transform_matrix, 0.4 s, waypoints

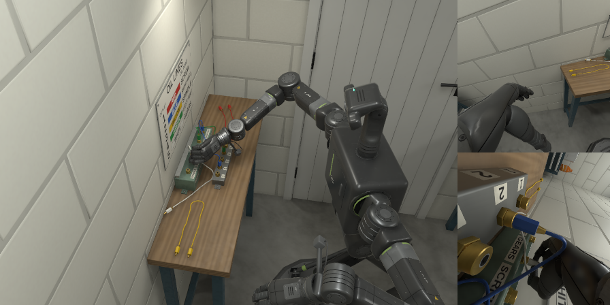R 583 -310 91, 91 -23 -35, 26 96 5, 0, tips 16 36 105, 18 58 108, 6 46 63, -10 43 55, -22 42 50. L 346 403 257, 0 -35 -94, -100 0 0, 96, tips 15 12 123, 21 -106 124, 4 -106 125, -13 -107 122, -28 -104 102. Base. Camera 522 955 1296, -6 -73 -69, -100 8 0
right matrix: -0.326 0.262 0.908 0.583 0.136 0.964 -0.229 -0.310 -0.936 0.049 -0.349 0.091; gripper: 0.000; thumb: 0.016 0.036 0.105; index: 0.018 0.058 0.108; middle: 0.006 0.046 0.063; ring: -0.010 0.043 0.055; little: -0.022 0.042 0.050
left matrix: -0.003 -1.000 0.000 0.346 -0.939 0.003 -0.345 0.403 0.345 -0.001 -0.939 0.257; gripper: 0.096; thumb: 0.015 0.012 0.123; index: 0.021 -0.106 0.124; middle: 0.004 -0.106 0.125; ring: -0.013 -0.107 0.122; little: -0.028 -0.104 0.102
base: 0.000 0.000 0.000

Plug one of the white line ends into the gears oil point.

right matrix: -0.331 0.261 0.907 0.583 0.135 0.964 -0.229 -0.311 -0.934 0.046 -0.354 0.078; thumb: 0.021 0.060 0.090; index: 0.024 0.035 0.090; little: -0.022 0.041 0.051
left matrix: -0.003 -1.000 0.000 0.345 -0.939 0.003 -0.345 0.403 0.345 -0.001 -0.939 0.257
